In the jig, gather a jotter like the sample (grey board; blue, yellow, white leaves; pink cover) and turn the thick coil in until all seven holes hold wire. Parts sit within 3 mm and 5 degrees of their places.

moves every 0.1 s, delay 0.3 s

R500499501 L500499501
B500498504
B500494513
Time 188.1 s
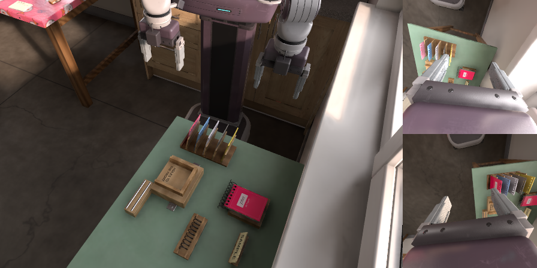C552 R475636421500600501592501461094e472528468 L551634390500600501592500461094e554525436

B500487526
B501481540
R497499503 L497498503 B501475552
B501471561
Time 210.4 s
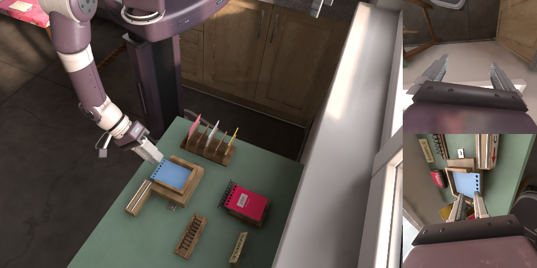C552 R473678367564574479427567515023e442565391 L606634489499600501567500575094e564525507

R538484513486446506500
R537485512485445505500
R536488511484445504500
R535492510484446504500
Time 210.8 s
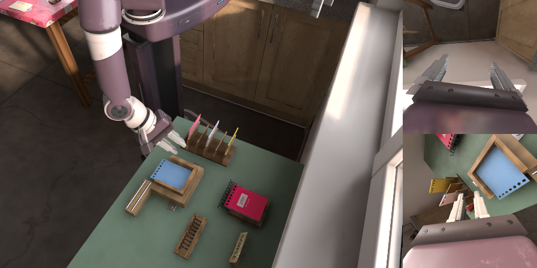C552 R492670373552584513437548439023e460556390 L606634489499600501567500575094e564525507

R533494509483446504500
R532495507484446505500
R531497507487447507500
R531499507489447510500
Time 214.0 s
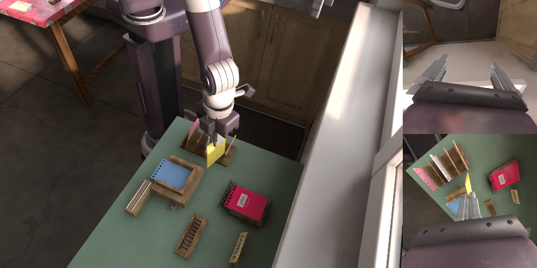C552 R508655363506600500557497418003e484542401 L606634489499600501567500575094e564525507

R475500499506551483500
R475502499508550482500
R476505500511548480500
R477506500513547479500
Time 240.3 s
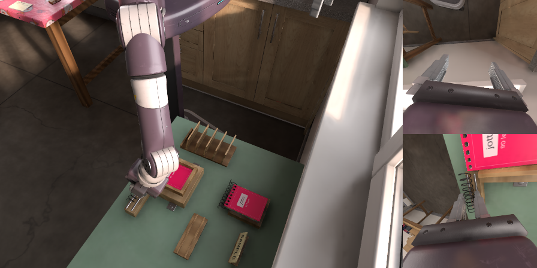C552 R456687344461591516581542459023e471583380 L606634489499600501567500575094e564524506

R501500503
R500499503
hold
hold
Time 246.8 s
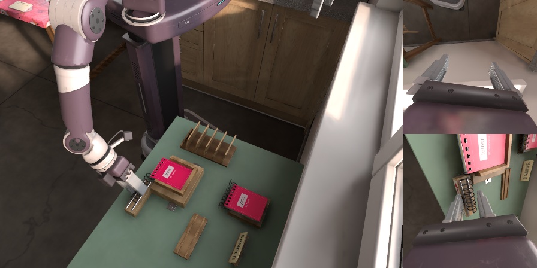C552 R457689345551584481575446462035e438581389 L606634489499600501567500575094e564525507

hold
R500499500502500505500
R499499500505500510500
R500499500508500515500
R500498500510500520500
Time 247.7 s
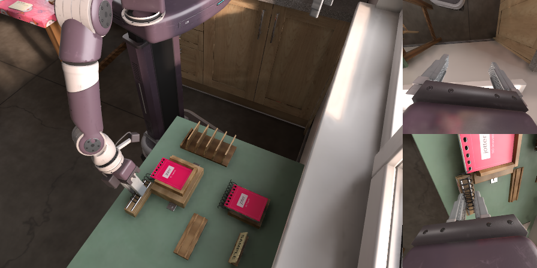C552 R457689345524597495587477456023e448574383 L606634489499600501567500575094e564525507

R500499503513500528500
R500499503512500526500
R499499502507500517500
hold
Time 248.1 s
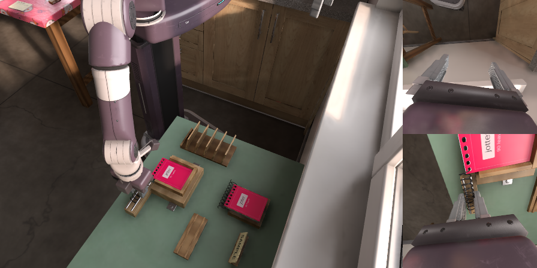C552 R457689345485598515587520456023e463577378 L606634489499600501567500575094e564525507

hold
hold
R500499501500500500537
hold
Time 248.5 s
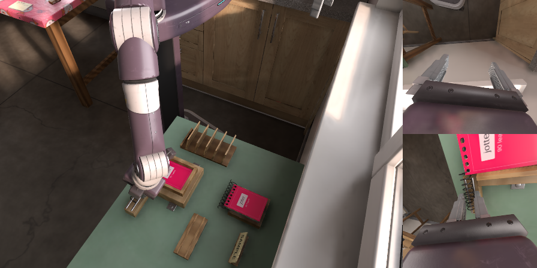C552 R457689345470593521583536458023e468582378 L606634489499600501567500575094e564525507

hold
hold
R500498502
R501493501498500496500
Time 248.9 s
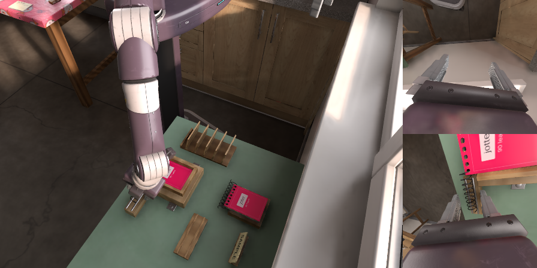C552 R457689345470593521583536458060e468582378 L606634489499600501567500575094e564525507

R503488501495500489500
R503487508493500478500
R502488514491500469500
R501490517488500465500e456476517 Le501500500
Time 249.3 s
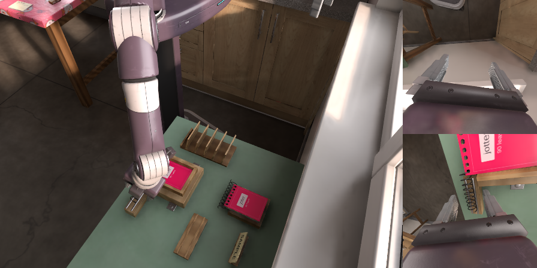C552 R458687345477596518586528457060e466577378 L606634489499600501567500575094e564525507

R501492518486501465500e454490523 Le502500499
R502496518483502466500
R505500518480503466500
R507502516478504468500
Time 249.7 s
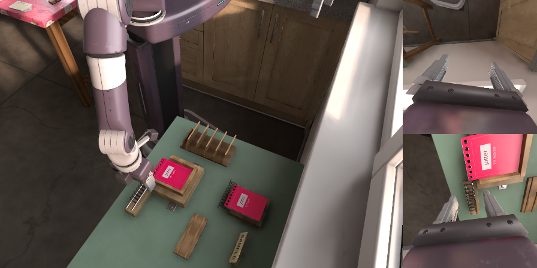C552 R459683351518598504589485456060e449567385 L606634489499600501567500575094e564525507

R508503514477505471500
R510505509482504478500
R514508501490502487500
R513507497496501495500
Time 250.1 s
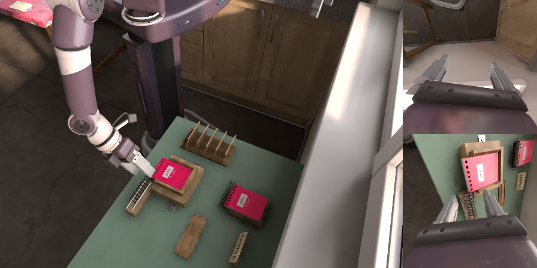C552 R462684358560576476568436464060e434578397 L606634489499600501567500575094e564525506

hold
R502500501
hold
hold
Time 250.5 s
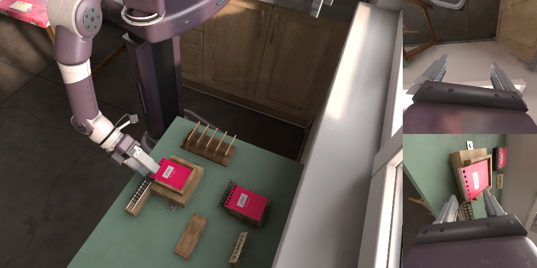C552 R466687358570562465555421472060e434585398 L606634489499600501567500575094e564525506

R501504500
R504508498
R510505495
R512498494
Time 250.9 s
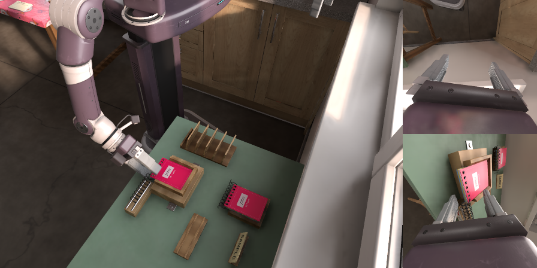C552 R467687358570562465555421472060e434586398 L606634489499600501567500575094e564525506

R499488502499500500500
R486482510
R489495508
R500512500
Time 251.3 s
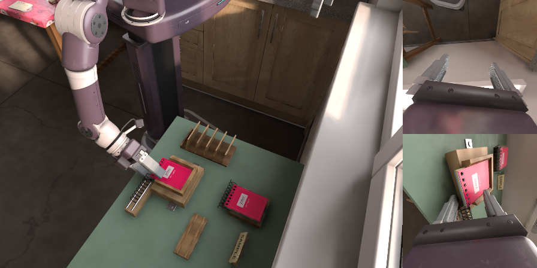C552 R470687356570562465555421472060e436586397 L606634489499600501567500575094e564525506

R510513494
R513502493
R500489501
R487482510
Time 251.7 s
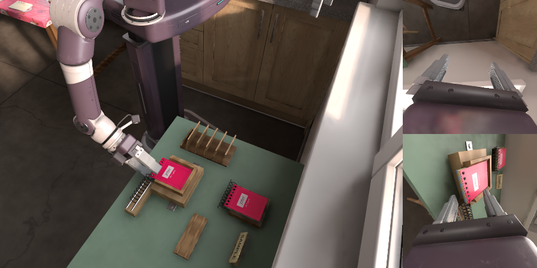C552 R468689357571561465555421472060e435588397 L606634489499600500567500575094e564525506

R489495509
R500512500
R510513493
R512502492
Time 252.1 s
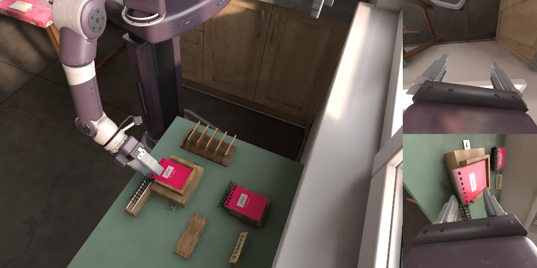C552 R467685358570562464555421472060e434584399 L606634489499600501567500575094e564525506

R500489502
R487482511
R489495509
R500512500
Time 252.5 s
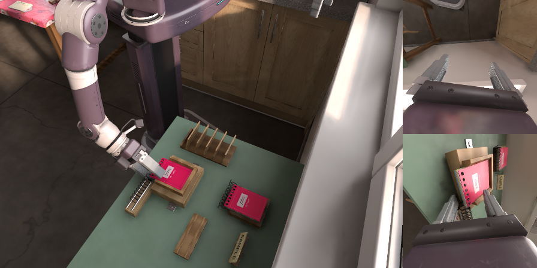C552 R470688356571562465555421472060e436586397 L606634488499600501567500575094e564525506

R510513493
R512502492
R500489502
R487482511
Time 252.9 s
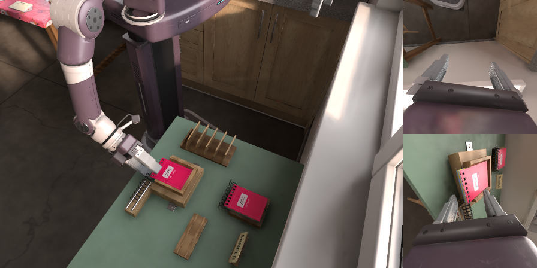C552 R468689357571561465555421472060e435588397 L606634489499600500567500575094e564525507

R489495508
R500512500
R510513494
R512502492
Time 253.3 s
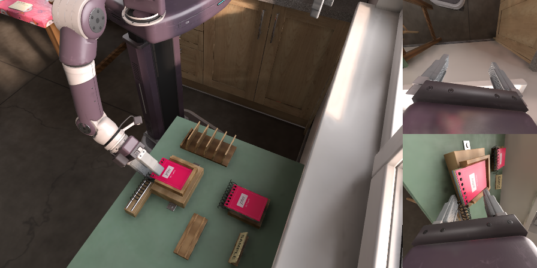C552 R467686358570562464555421472060e434585399 L606634489499600500567500575094e564525506

R500489501
R487482511
R489495509
R500512500
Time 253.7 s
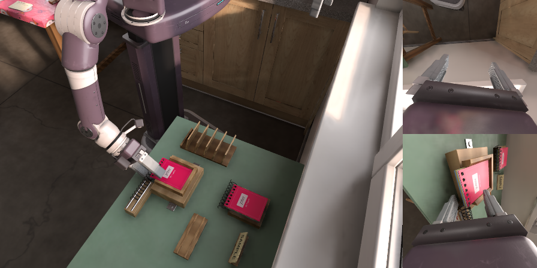C552 R470688356571562465555421472060e436586398 L606634488499600501567500575094e564525506

R510513493
R513503492
R503492500
R491485508
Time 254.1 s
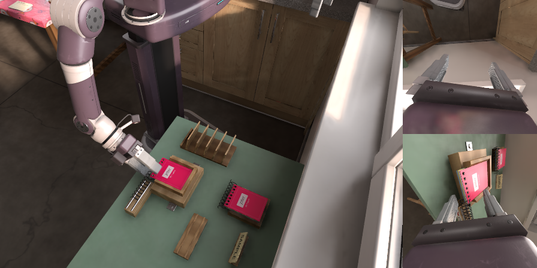C552 R468689358571561465555421472060e435588398 L606634489499600500567500575094e564525507

R489488508
R495495504
hold
hold
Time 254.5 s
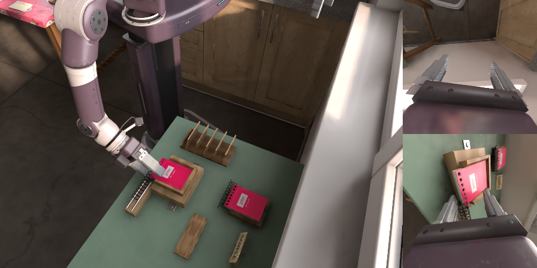C552 R467685358570562464555421472060e435584399 L606634489499600501567500575094e564525506

hold
hold
hold
hold
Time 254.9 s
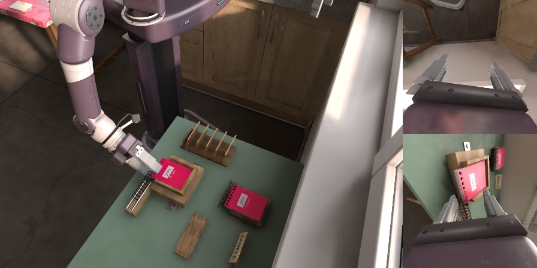C552 R467685358570562465555421472060e434584399 L606634489499600501567500575094e564525506

R500507500
R502513498
R507509495
R510500494
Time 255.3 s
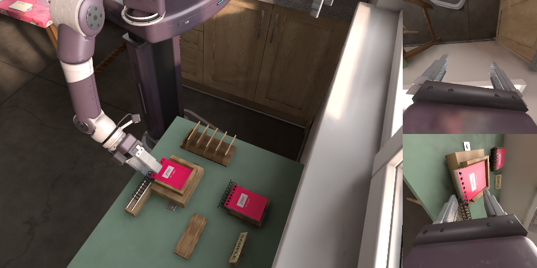C552 R467686358570562465555421472060e434585398 L606634489499600501567500575094e564525506

R499488502500501500500
R487482510
R489495508
R501513500
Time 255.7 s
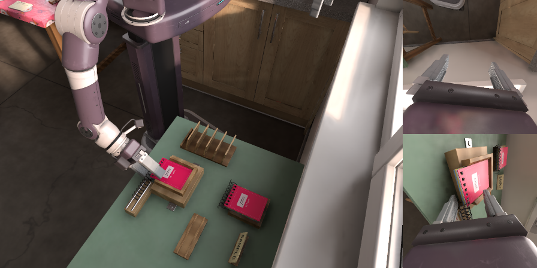C552 R469687356570562465555421472060e436586398 L606634489499600501567500575094e564525506

R510513494
R512502493
R499489501
R487482510
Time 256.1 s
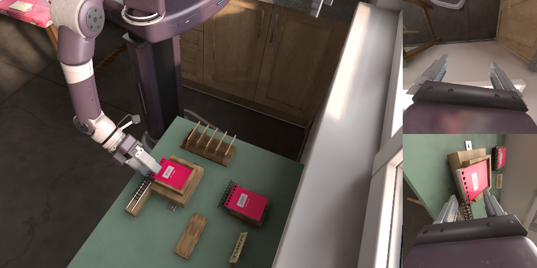C552 R469689357571561464554421472060e435588398 L606634489499600500567500575094e564525506

R489495508
R500512500
R510513494
R513502493
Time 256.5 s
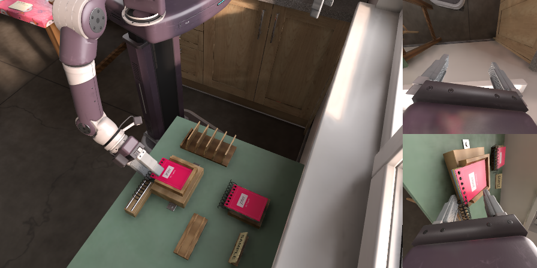C552 R467686358570561464555421472060e434585399 L606634489499600500567500575094e564525506

R500489501
R486482510
R489495508
R500512501
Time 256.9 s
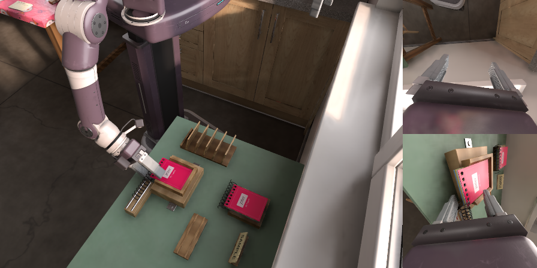C552 R470688356570562465555421472060e436586398 L606634489499600501567500575094e564525506

R510513494
R513502492
R500488501
R486482511
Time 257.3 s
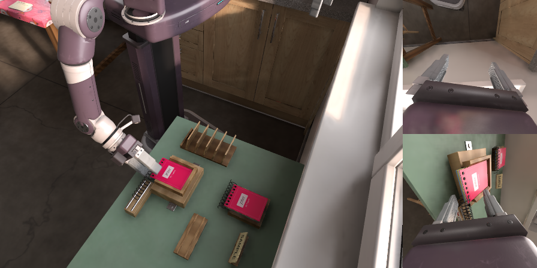C552 R468689357571561464554421472060e435588398 L606634489499600500567500575094e564525506

R489495508
R500512500
R510513494
R513503493
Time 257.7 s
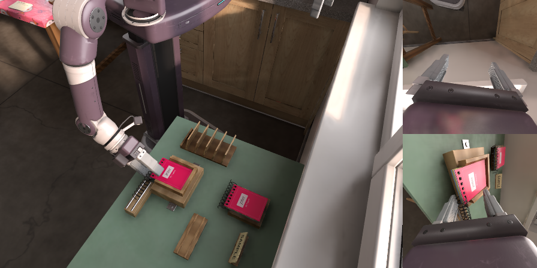C552 R467685358570562464555421472060e434585399 L606634489499600501567500575094e564525506

R500489501
R486482510
R488494508
R501512501
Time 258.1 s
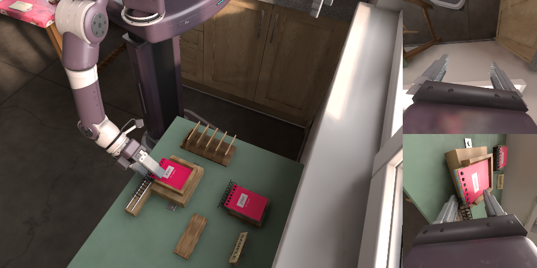C552 R470688356570562465555421472060e436586398 L606634488499600501567500575094e564525506

R511513494
R512503492
R499489501
R486482511
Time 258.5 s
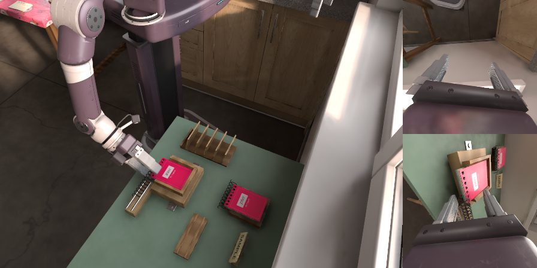C552 R469689357571561464554421472060e436588398 L606634489499600500567500575094e564525507

R489495508
R501512500
R511513493
R513503493
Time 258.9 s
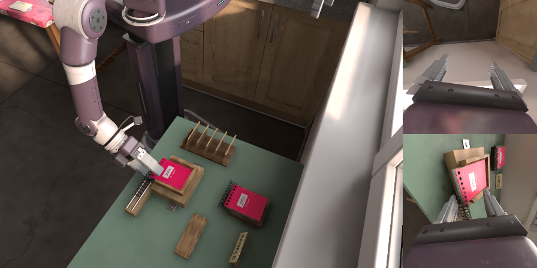C552 R467685358570561464555421472060e434585399 L606634489499600500567500575094e564525506

R499489502
R486482511
R489495508
R501512500
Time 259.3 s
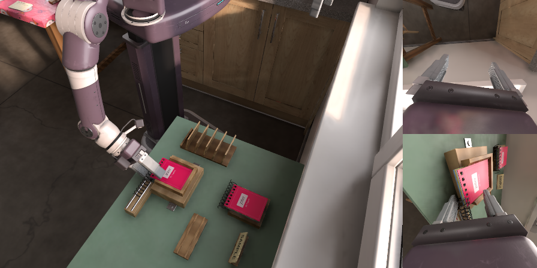C552 R470689356570562465555421472060e436586398 L606634488499600501567500575094e564525506

R510513493
R512502493
R499489502
R486482511
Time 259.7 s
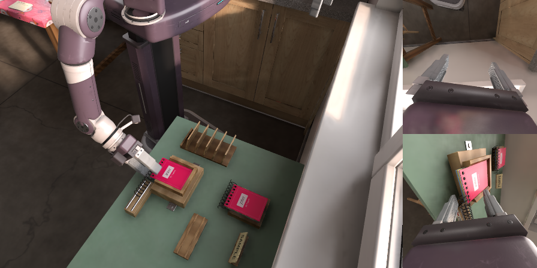C552 R468689357571561464554421472060e436588398 L606634489499600500567500575094e564525507

R489495508
R501512500
R511513493
R512502493
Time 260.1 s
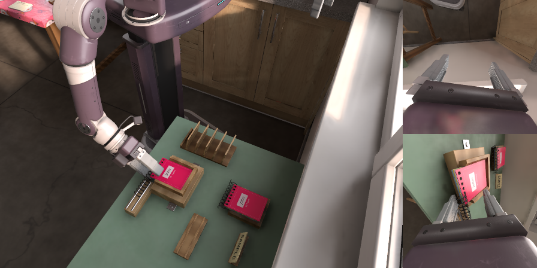C552 R467685358570562464555421472060e434585399 L606634489499600501567500575094e564525506

R499489502
R487482510
R489495508
R500512500
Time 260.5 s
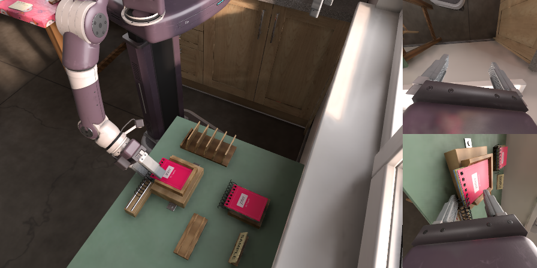C552 R469687356570562464555421472060e436586398 L606634488499600501567500575094e564525506

R510513493
R513502493
R500489502
R486482511
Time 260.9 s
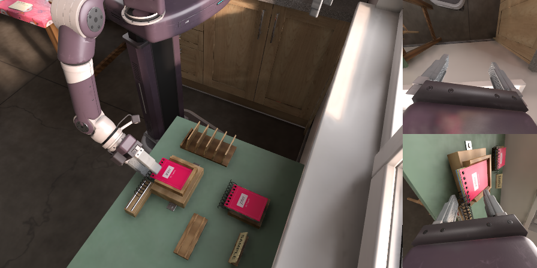C552 R469689357571561464555421472060e436588398 L606634489499600500567500575094e564525507

R489495508
R500512500
R510513493
R512502493
